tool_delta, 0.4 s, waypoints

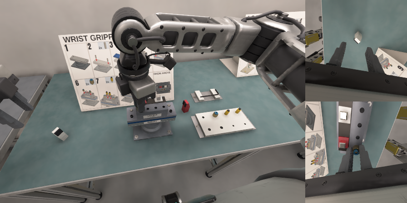R -41 297 237, 0 100 0, 50 0 -86, 16. L -350 280 189, 0 100 0, -14 0 99, 46. Base. Head -13 50. Camera 1314, 0 76 65, 100 0 0

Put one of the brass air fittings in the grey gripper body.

R500500501500500603484 L500500500 B500500500
